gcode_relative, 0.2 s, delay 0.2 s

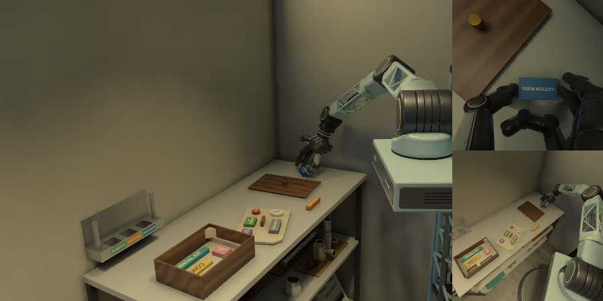R 363 -819 30, 41 8 -91, 24 -97 2, 75, tips 0 -29 175, 30 76 178, 0 69 178, -30 -25 119. Camera 395 1313 838, 16 -94 -31, -99 -14 -6

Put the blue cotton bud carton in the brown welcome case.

G91 G1 X4.1 Y11.0 Z35.3 A0.0 B0.0 C2.6 S59.1
